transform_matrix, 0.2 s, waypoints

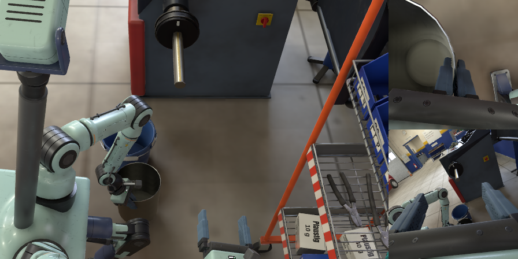R 363 -115 932, 1 100 -7, 95 -3 -31, 94. L 130 288 231, 43 -9 -90, -30 -95 -5, 10. Camera 186 -622 2014, 9 58 -81, 100 -6 7
right matrix: 0.309 0.951 0.006 0.363 0.065 -0.027 0.998 -0.115 0.949 -0.308 -0.070 0.932; gripper: 0.094
left matrix: 0.851 -0.300 0.431 0.130 -0.289 -0.953 -0.093 0.288 0.438 -0.046 -0.898 0.231; gripper: 0.010

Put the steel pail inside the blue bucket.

left matrix: 0.849 -0.295 0.437 0.132 -0.303 -0.951 -0.053 0.300 0.432 -0.087 -0.898 0.304; gripper: 0.000
